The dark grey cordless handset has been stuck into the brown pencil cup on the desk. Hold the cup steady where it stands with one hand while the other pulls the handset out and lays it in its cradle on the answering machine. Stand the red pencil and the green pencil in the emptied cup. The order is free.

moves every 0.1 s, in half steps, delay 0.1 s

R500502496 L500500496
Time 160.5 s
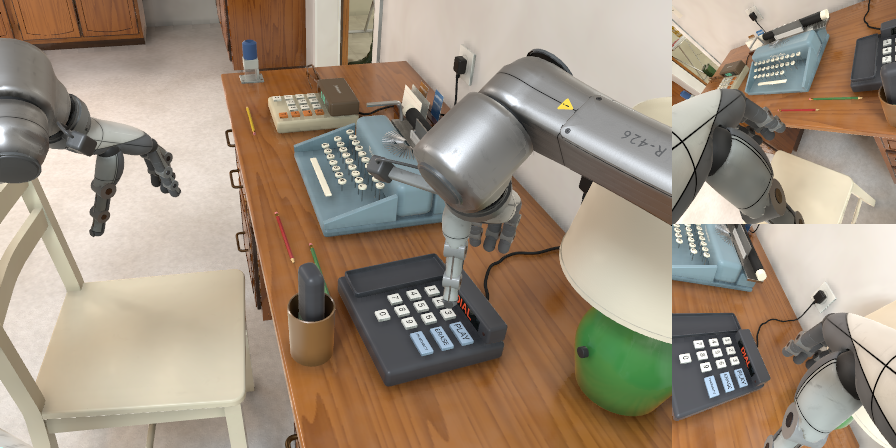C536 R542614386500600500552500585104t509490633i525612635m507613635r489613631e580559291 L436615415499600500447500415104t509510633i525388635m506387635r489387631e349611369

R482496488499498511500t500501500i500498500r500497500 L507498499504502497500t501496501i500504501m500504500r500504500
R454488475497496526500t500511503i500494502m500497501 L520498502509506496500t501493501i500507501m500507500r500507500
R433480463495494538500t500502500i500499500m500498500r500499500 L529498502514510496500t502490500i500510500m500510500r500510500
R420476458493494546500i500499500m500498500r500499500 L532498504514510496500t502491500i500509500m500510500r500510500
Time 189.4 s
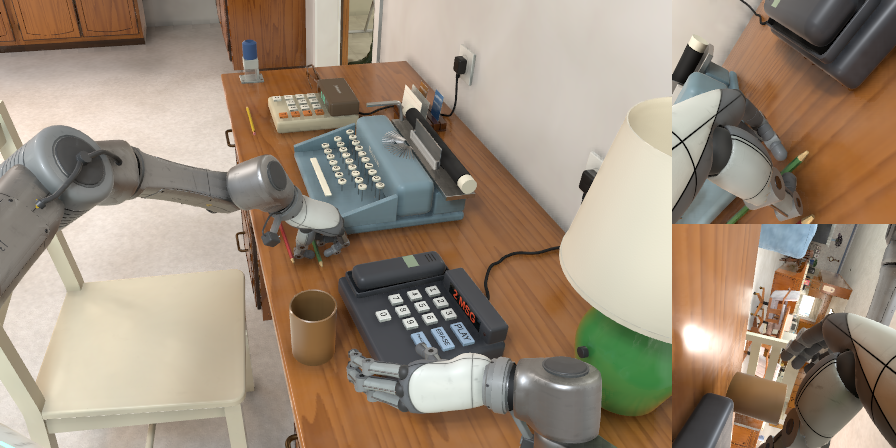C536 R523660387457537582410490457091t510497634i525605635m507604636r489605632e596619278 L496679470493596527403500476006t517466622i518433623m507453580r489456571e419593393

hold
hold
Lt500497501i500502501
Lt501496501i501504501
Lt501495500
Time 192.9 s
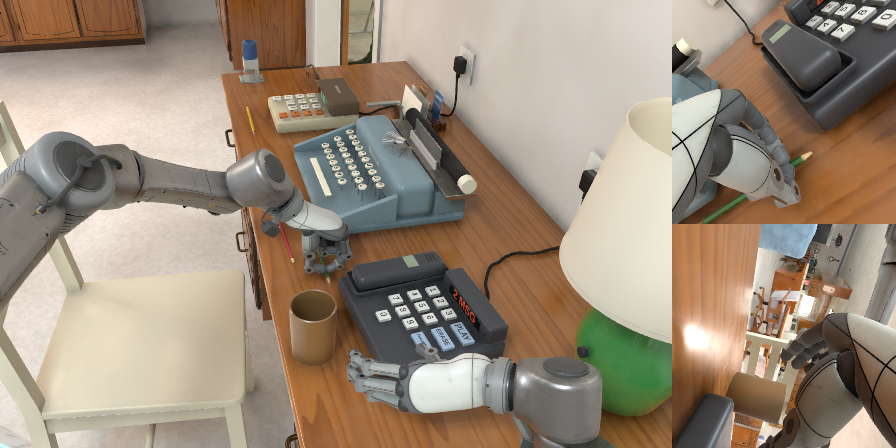C536 R523660387457537582410490457091t510497634i525605635m507604636r489605632e596619278 L499678459500600501403500477000t519456622i519440624m507452573r489455564e418594393

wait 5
Lt500497499i500503499
Lt500499500i500501500
Lt500501500i500499500
hold
Lt500502500i500498500
L497500494t500502500i500498500
Lt499506500i499495500m500500501r500500501
Lt499508500i499494500m500501504r500501503
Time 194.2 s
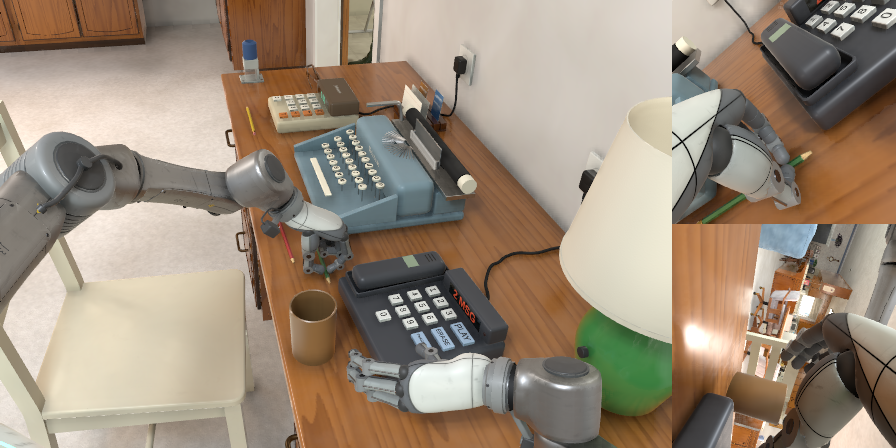C536 R523660387457537582410490457091t510497634i525605635m507604636r489605632e596619278 L499679458500600501403500477000t518458622i519437623m507452573r489455565e418594393

Li499496500m500501505r500501505
Lm500500505r500501505
L497502494
L497508494t500501500m500500502r500500502
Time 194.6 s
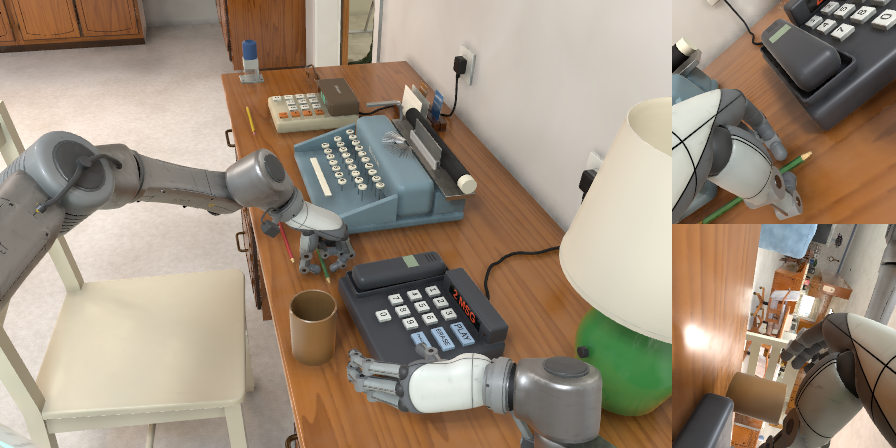C536 R523660387457537582410490457091t510497634i525605635m507604636r489605632e596619278 L499679458500600501403500477007t517465622i518432623m507453578r489456570e418594393

L496510491499500502500
L497508494m500500501
L497506494
Li500500501
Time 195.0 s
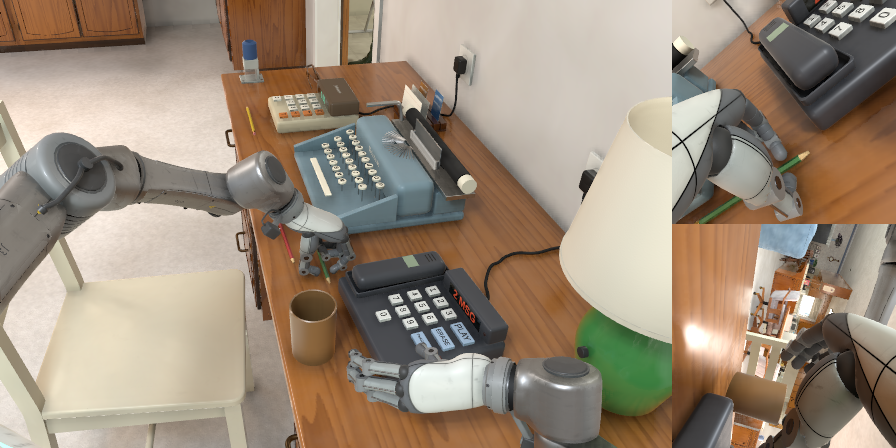C536 R523660387457537582410490457091t510497634i525605635m507604636r489605632e596619278 L499679458500600500403500477007t517466622i518433623m507453580r489456571e419595393

hold
L494508494
hold
Li499499502
hold
Lt500497500i500501501
L494508494t501495500i501504501
hold
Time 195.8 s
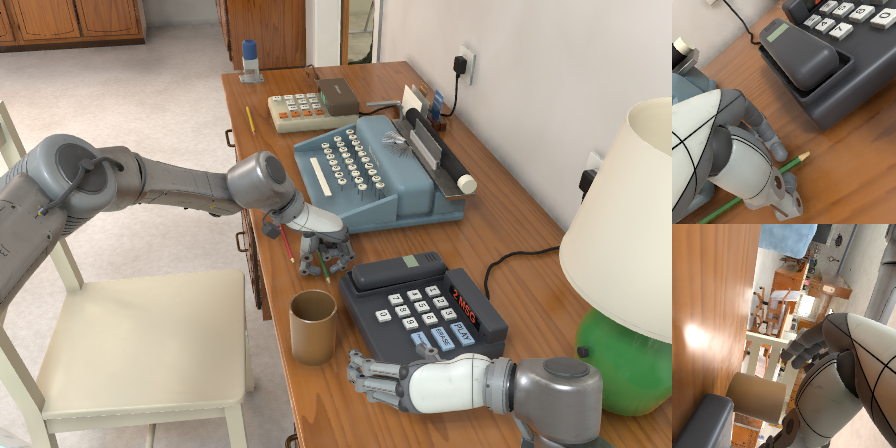C536 R523660387457537582410490457091t510497634i525605635m507604636r489605632e596619278 L500679458500600500403500477002t517463622i519436623m507453580r489456571e419595393

Lt501495500i501504500
Lt501495500i500504500
Li500504500
Lt501496500i500503501
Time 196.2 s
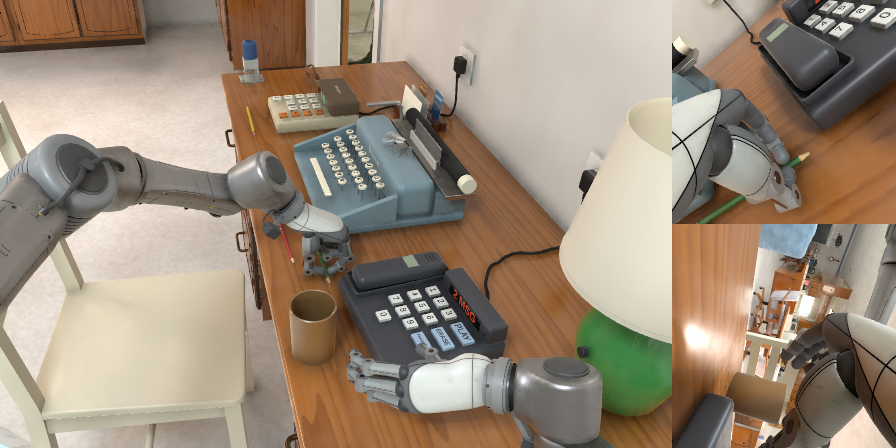C536 R523660387457537582410490457091t510497634i525605635m507604636r489605632e596619278 L499679458500600500403500477000t518458622i519440623m507453580r489456571e419595393

Lt499500500i500499501
Lt500497499i500501499r500500499
Lt500496498i500503498m500500497r500500497
hold
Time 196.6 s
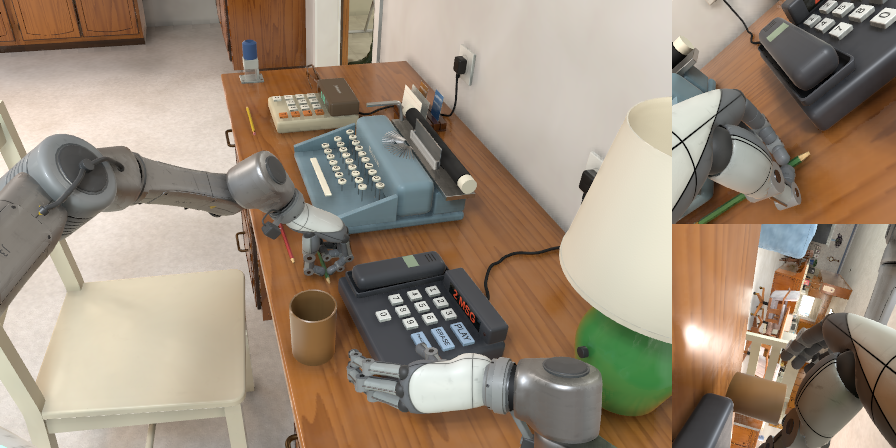C536 R523660387457537582410490457091t510497634i525605635m507604636r489605632e596619278 L499680458500600500403500477000t518457622i519440622m507453578r489456569e419595393

Lm500500496r500500497
Lt500497499m500500497r500500497
Lt500497499m500500497
Lt500497499m500500497r500499498
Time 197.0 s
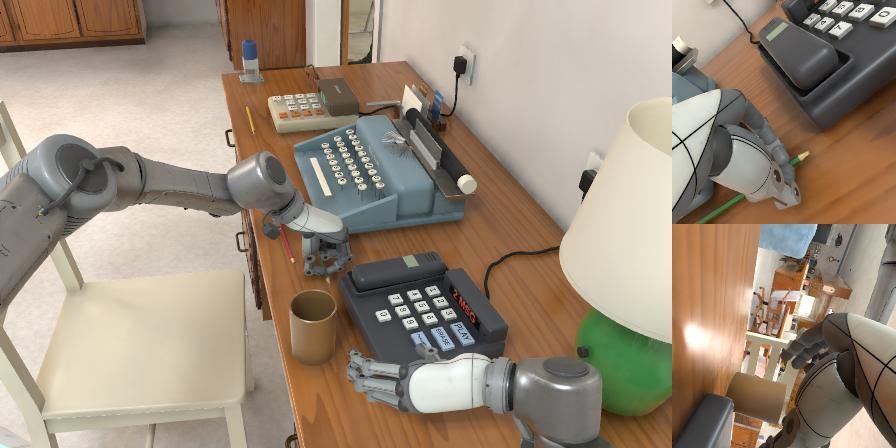C536 R523660387457537582410490457091t510497634i525605635m507604636r489605632e596619278 L499680458500600500403500477000t519457622i519440622m507453574r489456566e419595393

L494500494
L494492494
L496474495500498500500
L497452494t500496499i501504499r500500499
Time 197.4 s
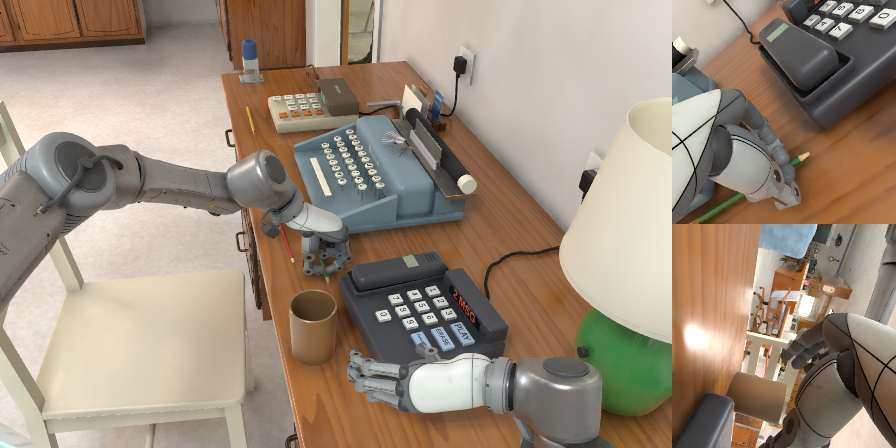C536 R523660387457537582410490457091t510497634i525605635m507604636r489605632e596619278 L499677458500600500403500476000t518457622i519440622m507453573r489455565e418593393

L500438488495498497500t500495498m500500499r500499498
L503428479483494493500t500494498i501505498m500499498r500499497
L506428469474490488500t500493497i501506497m500500497
L508434461469488485500t500493497m500499497r500499498
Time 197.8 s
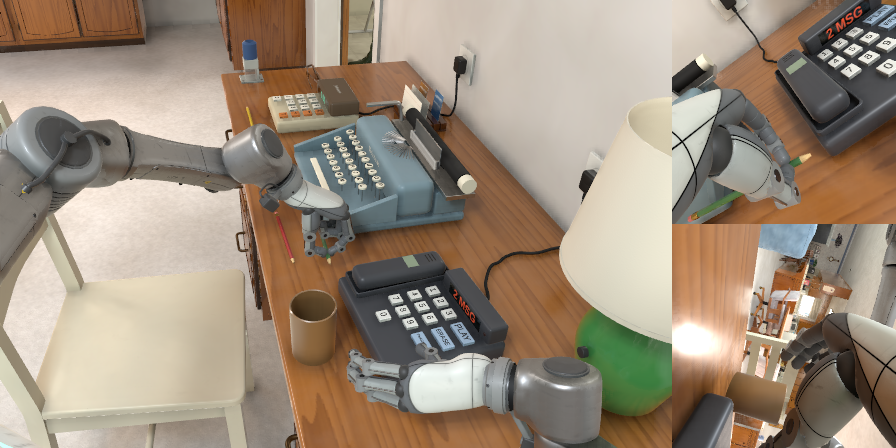C536 R523660387457537582410490457091t510497634i525605635m507604636r489605632e596619278 L501661453507599488404503472000t519457622i520441623m507452570r489454562e415584392

L510440457466486483500t500493497r500499498
L508442456466486483500t500493497m500499498
L506444455467486482500t500493497
L504448455467486482500
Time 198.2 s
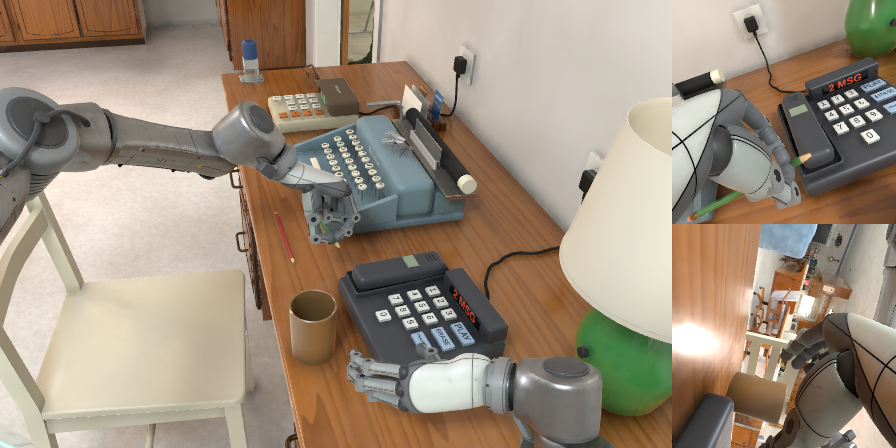C536 R523660387457537582410490457091t510497634i525605635m507604636r489605632e596619278 L503650445519593468408506462000t519457622i520441623m507451568r489453560e410580391

L503452454464486483500
L501454453464488483500
L502458451466488483500
L499460452467486482500
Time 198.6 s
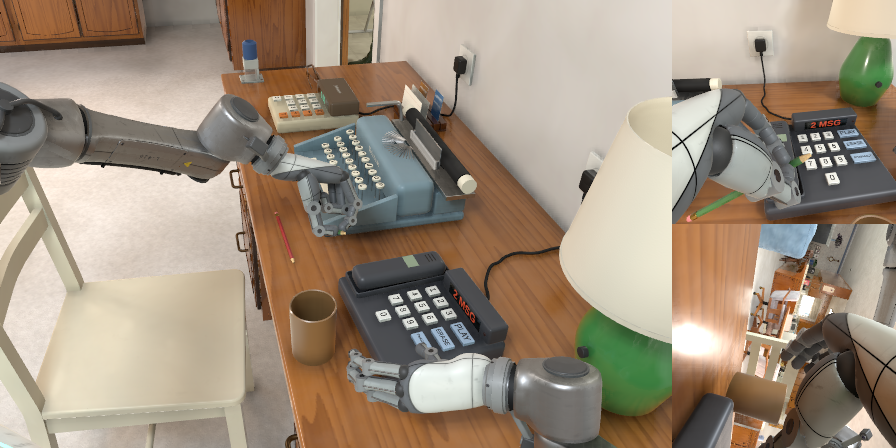C536 R523660387457537582410490457091t510497634i525605635m507604636r489605632e596619278 L505638434535577447413506451000t519457622i520441623m507451568r489453560e402578390

L500460450465486481500
L498464449464488483500
L497466448466488483500
L496468445467486482500
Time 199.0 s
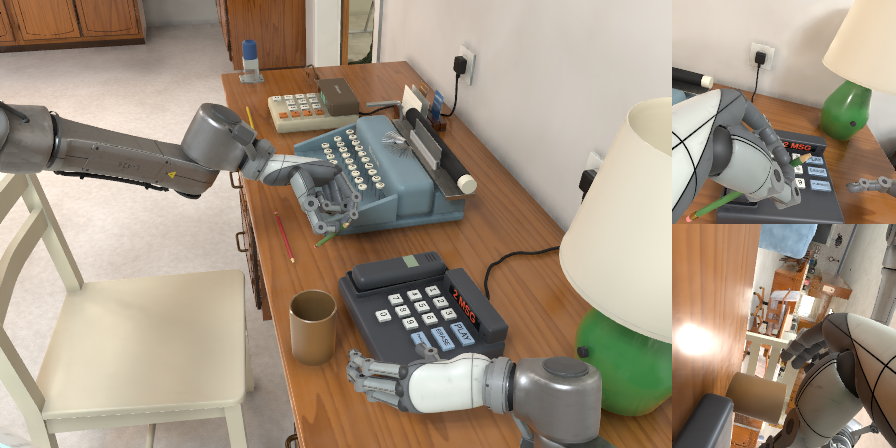C536 R523660387457537582410490457091t510497634i525605635m507604636r489605632e596619278 L505630424548560436418504443000t519457622i520441623m507451568r489453560e392578389

L494470444467486482500e479524500
L494474444464488483500e482524499
L494474444467488482500
L494478444467488482500
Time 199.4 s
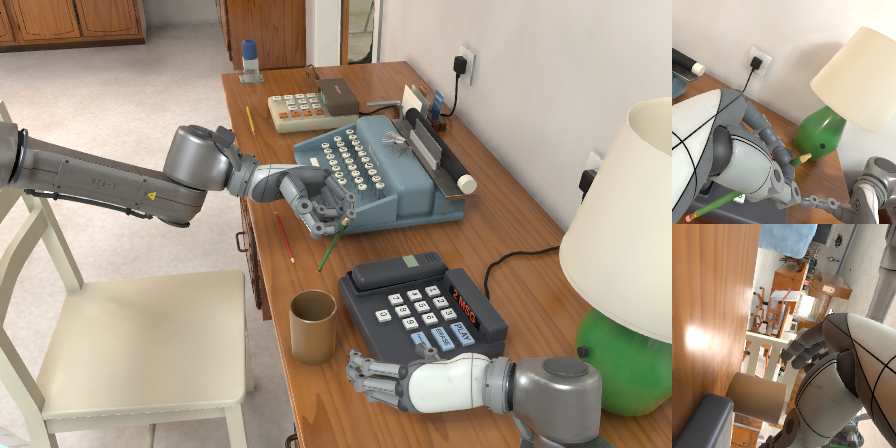C536 R523660387457537582410490457091t510497634i525605635m507604636r489605632e596619278 L505622412562533429425498434000t519457622i520441623m507451568r489453560e381581386

L493480446468488483500
L492484448469488485500
L494488458477490487500
L497494476488496493500
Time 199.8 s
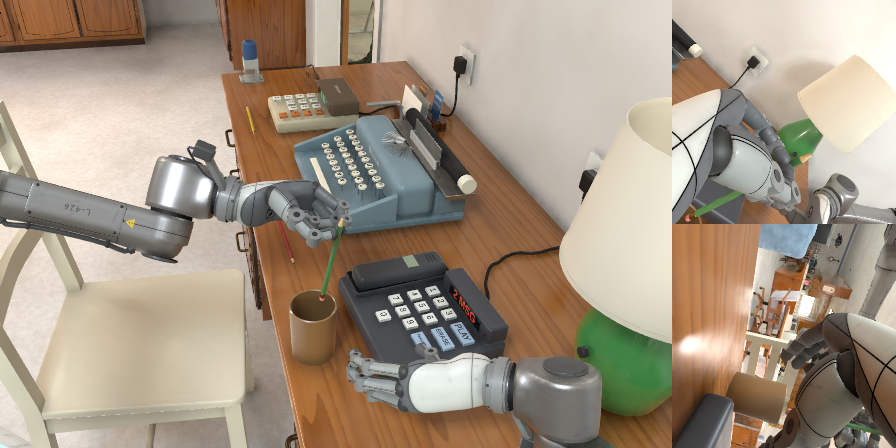C536 R523660387457537582410490457091t510497634i525605635m507604636r489605632e596619278 L503618403569514429430492429000t519457622i520441623m507451568r489453560e371588383

hold
hold
hold
hold
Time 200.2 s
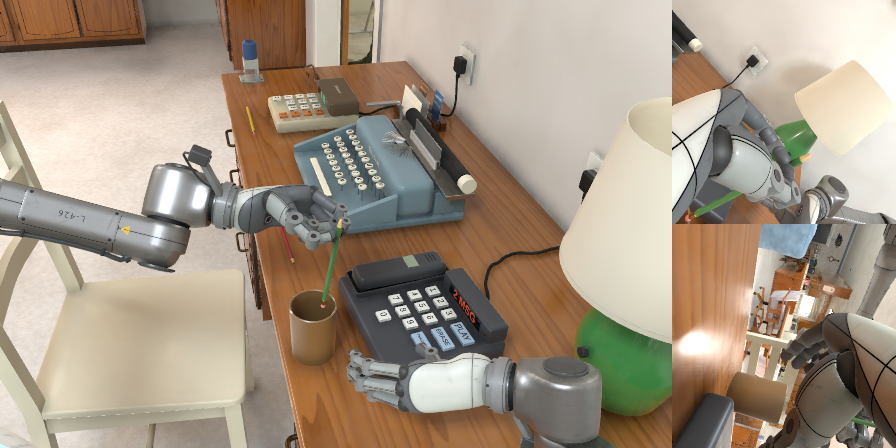C536 R523660387457537582410490457091t510497634i525605635m507604636r489605632e596619278 L504618403569512429430491429000t519457622i520441623m507451568r489453560e371588383

L498500495
L501500494
L501500494
hold
hold
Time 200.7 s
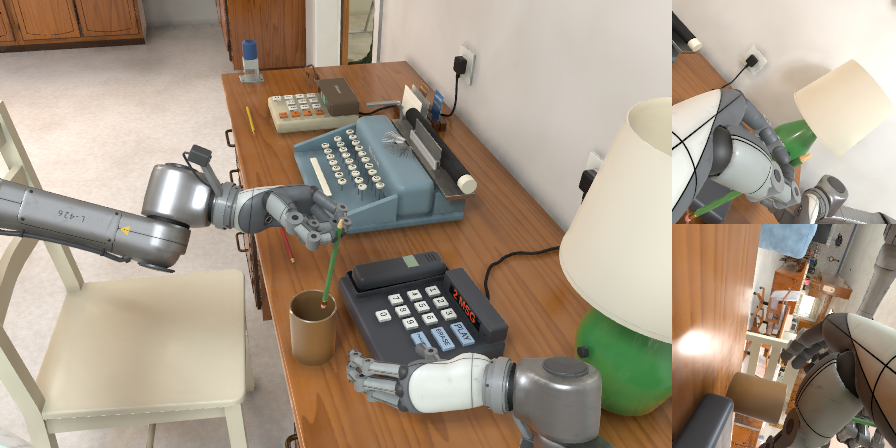C536 R523660387457537582410490457091t510497634i525605635m507604636r489605632e596619278 L504618402569512429430491430000t519457622i520441623m507451568r489453560e371588383

L499494497506498506500
L499488497514498512500
L500490496517500514500
L499500497516500513500
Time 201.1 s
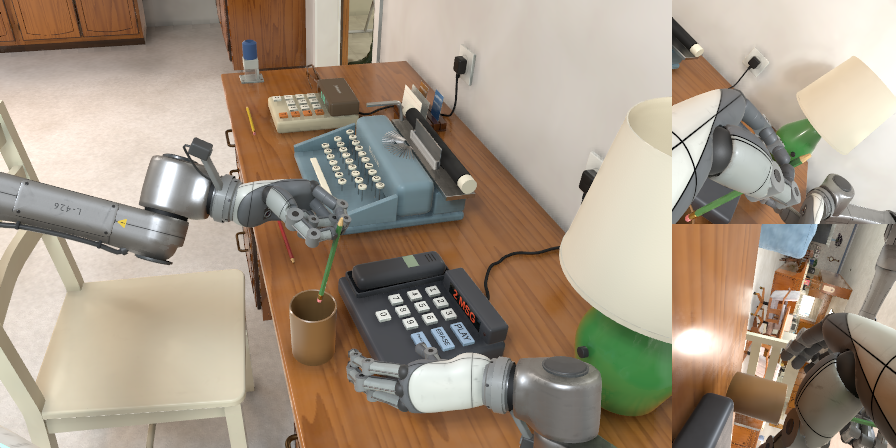C536 R523660387457537582410490457091t510497634i525605635m507604636r489605632e596619278 L504616402569522431431492428000t519457622i520441623m507451568r489453560e371583383

L501504498510500508500
hold
hold
hold
L497512496495500497500
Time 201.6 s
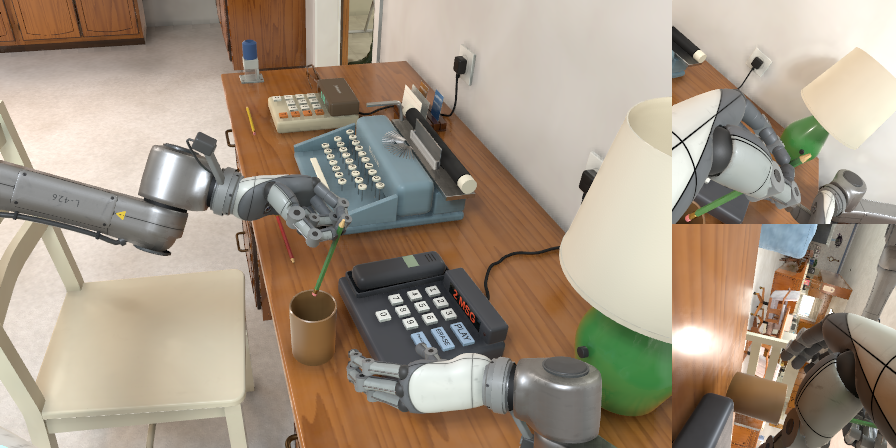C536 R523660387457537582410490457091t510497634i525605635m507604636r489605632e596619278 L504617403568527432431493428000t519457622i520441623m507451568r489453560e371581382

L496526498489500492500
L495538502490500492500
L491546504
L492552502498500499500
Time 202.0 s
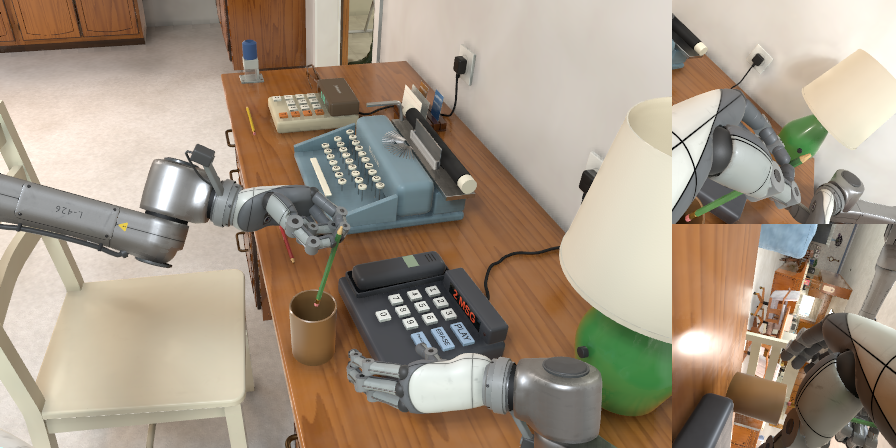C536 R523660387457537582410490457091t510497634i525605635m507604636r489605632e596619278 L503622403569521430430492429000t519457622i520441623m507451568r489453560e371588383

L492556502
L494560503
L494560503
L494556503t500493498i501507497
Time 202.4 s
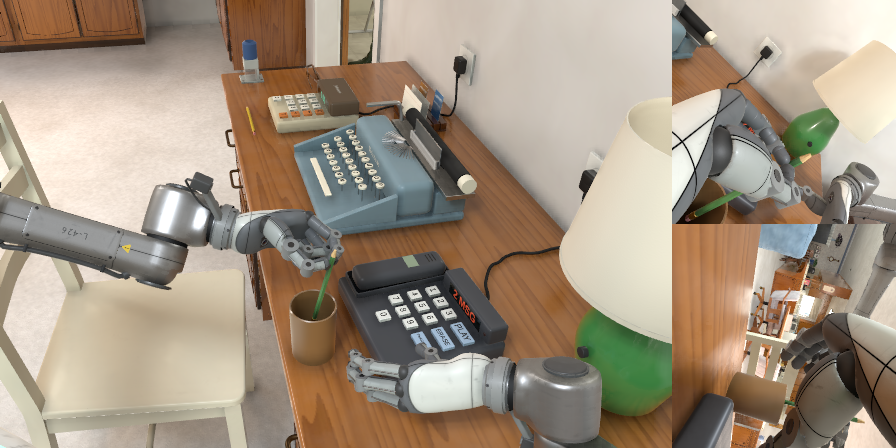C536 R523660387457537582410490457091t510497634i525605635m507604636r489605632e596619278 L501634405569520430430491429000t519457622i520441623m507451568r489453560e372595384

L493550501
L494540499
L496532500
L498520499
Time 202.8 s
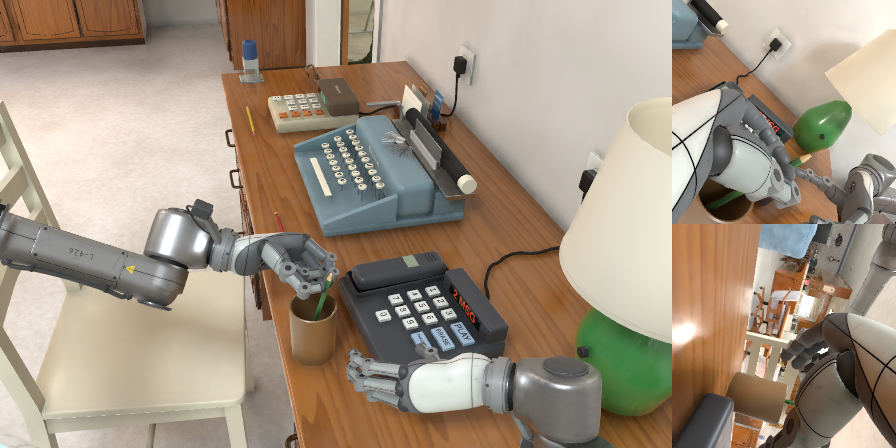C536 R523660387457537582410490457091t510497634i525605635m507604636r489605632e596619278 L500644406569520430430491429000t518456622i519441623m507451568r489453560e373600385

hold
hold
hold
Lt500497498i500503498
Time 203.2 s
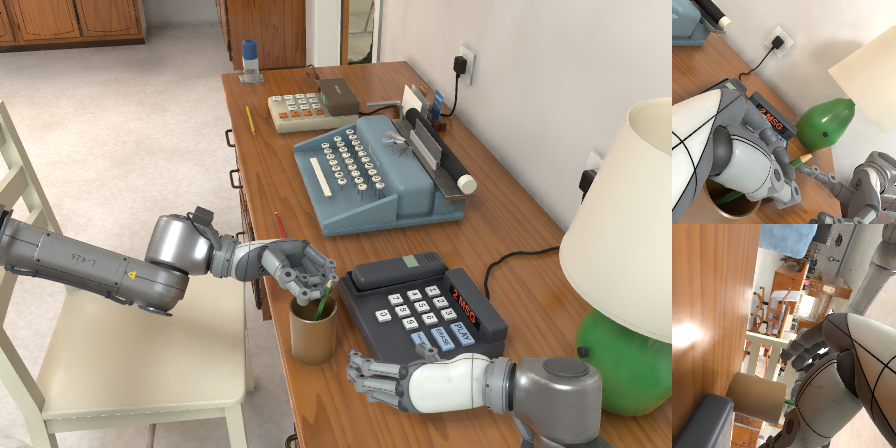C536 R523660387457537582410490457091t510497634i525605635m507604636r489605632e596619278 L500645406569520430430492429000t518456622i520441623m507451568r489453560e373601385

L498502499t500499500i500501500
L497502501t500501500i500499500
L495500502t500501500
L490496506t500501500i500499500
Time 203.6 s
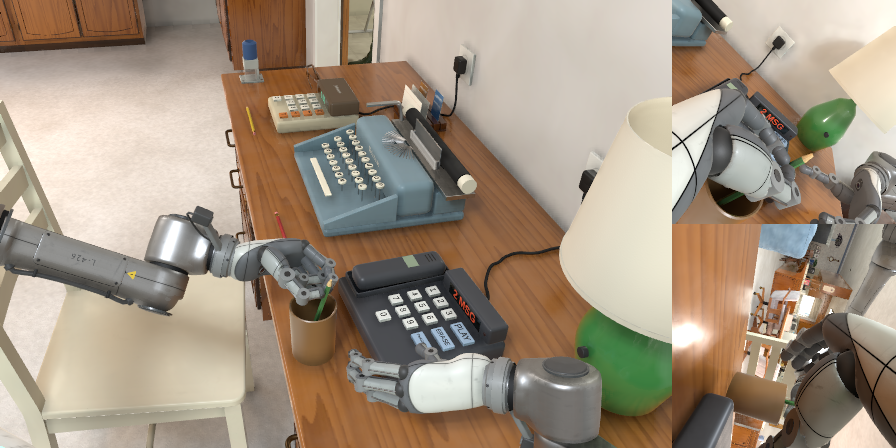C536 R523660387457537582410490457091t510497634i525605635m507604636r489605632e596619278 L499645407569521430430491429000t518457622i519440623m507451568r489453560e373600385

L484492512t500502500i500498500
L473488524t499506500i499495500m500501502r500501502
L462484536502500501500t499508500i499493500m500502507r500501505
L454488546511504506500m500502508r500501506
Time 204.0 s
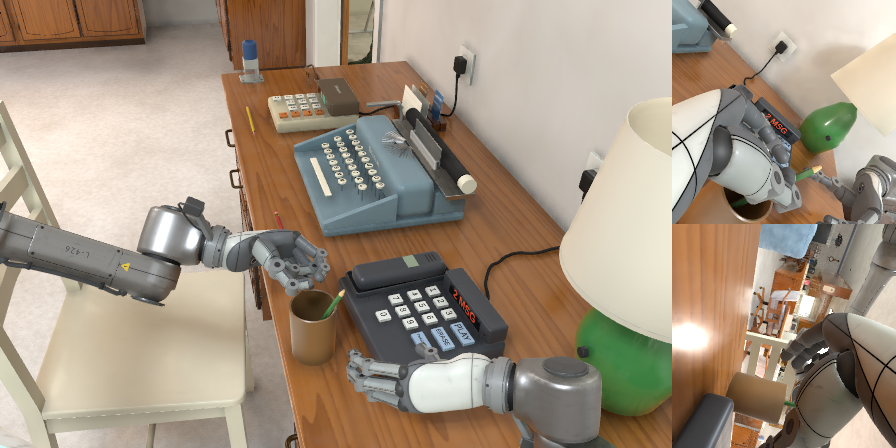C536 R523660387457537582410490457091t510497634i525605635m507604636r489605632e596619278 L494643412569521430430492429003t517463622i519435623m507453570r489454563e371597384

L454496550523508513500m499501508r500501506
L461502554530510516500m499500506r500501505
L466504554532510517500m500500502r500502504
L471504553533512518500m500499502r500501503
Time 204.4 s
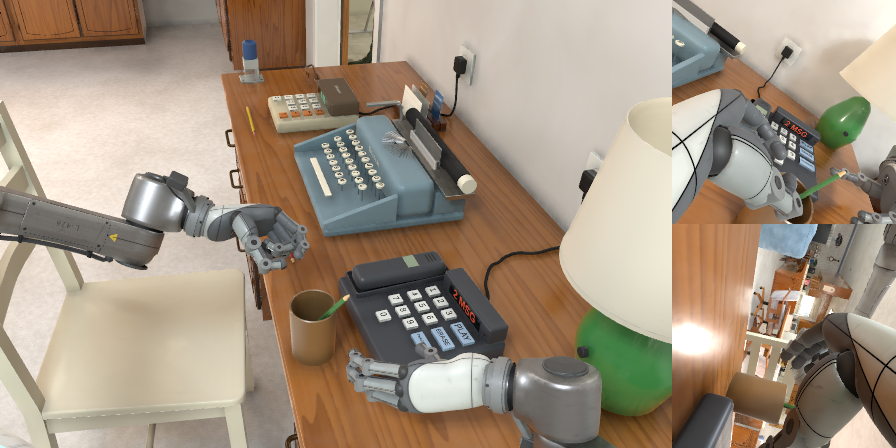C536 R523660387457537582410490457091t510497634i525605635m507604636r489605632e596619278 L484644426560543433426498433007t517466622i518432623m507454578r489456570e374590385

L476502553533512518500
R500500496 L479502555533512518500
L484502555533512518500m500500501
L489502553535510519500
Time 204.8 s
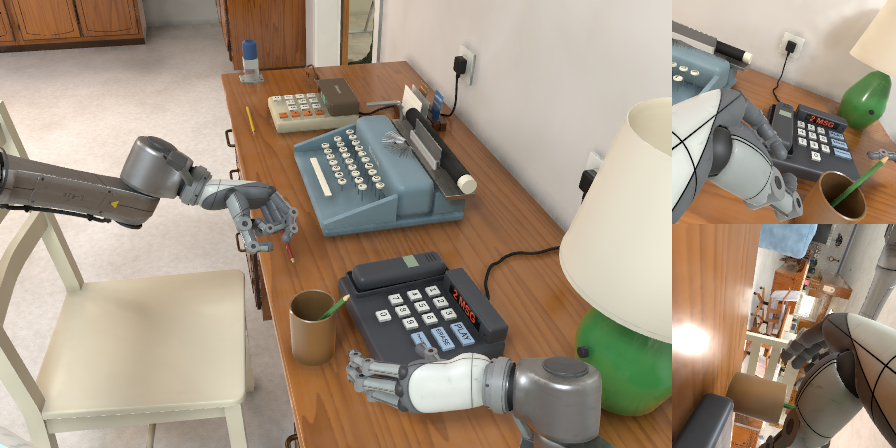C536 R523660387457537582410490457091t510497634i525605635m507604636r489605632e596619278 L480645437549563440421503439007t517466622i518432623m507453580r489456571e380586387

L492504548535510519500
L494508545533512518500
L500512541533512518500
L502518538533510518500
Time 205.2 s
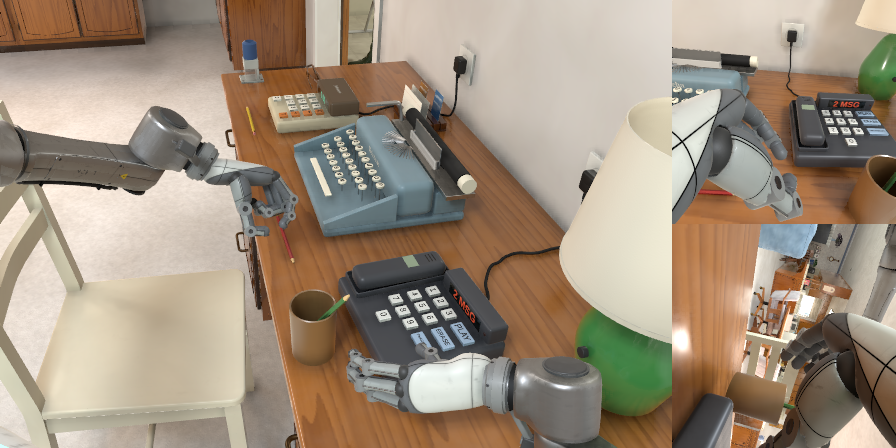C536 R523660387457537582410490457091t510497634i525605635m507604636r489605632e596619278 L479648449533584456415507449007t517466622i518432623m507453580r489456571e388585389

L503520536533510518500
L505522532533510518500
L506522531535510519500
L507524529535512519500
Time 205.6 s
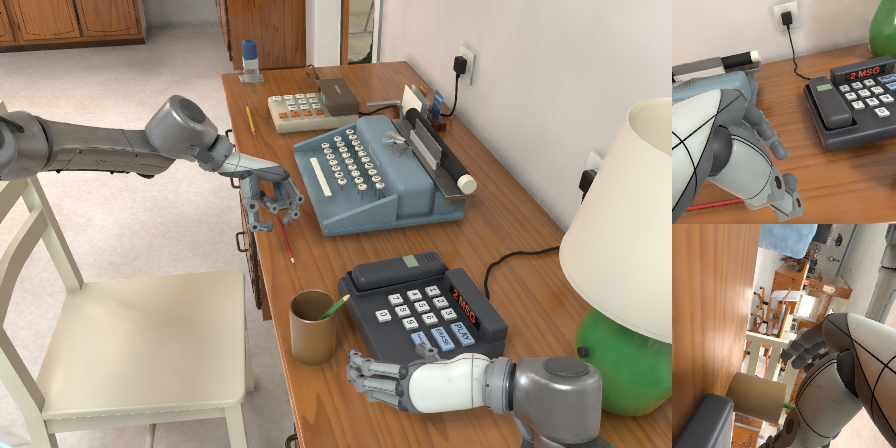C536 R523660387457537582410490457091t510497634i525605635m507604636r489605632e596619278 L479653458519595476410507457007t517466622i518432623m507453580r489456571e395584390

L507526529533512518500
L508530527533510518500
L509530525533510518500
L510530524533510518500
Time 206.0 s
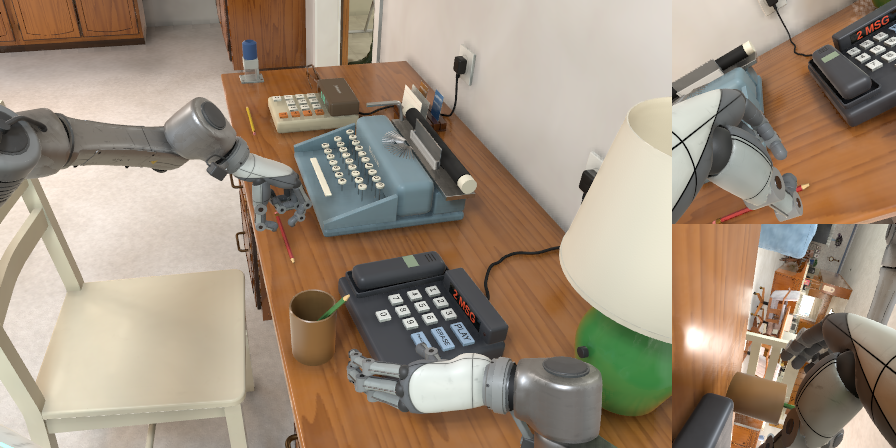C536 R523660387457537582410490457091t510497634i525605635m507604636r489605632e596619278 L481660466505600499406504467007t517466622i518432623m507453580r489456571e401585391

L510530524532510517500
L509528521530510516500
L507526517526508514500
L503516506518504510500
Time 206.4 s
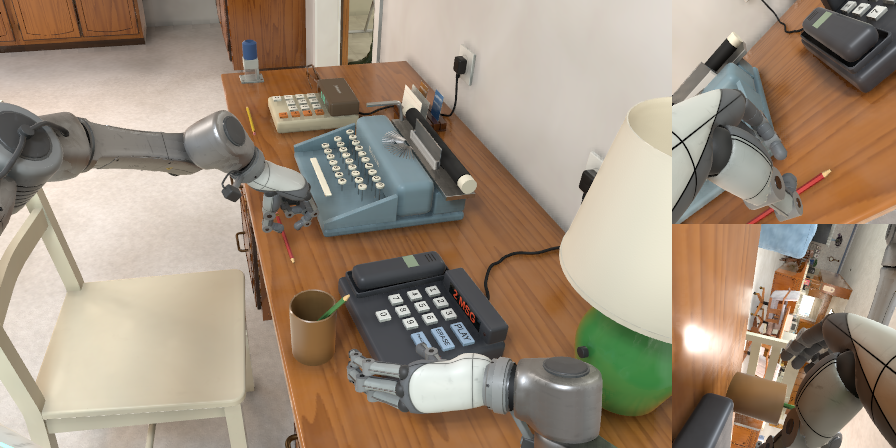C536 R523660387457537582410490457091t510497634i525605635m507604636r489605632e596619278 L483665471496599517404501473007t517466622i518432623m507453580r489456571e406586392

hold
hold
hold
L497500496
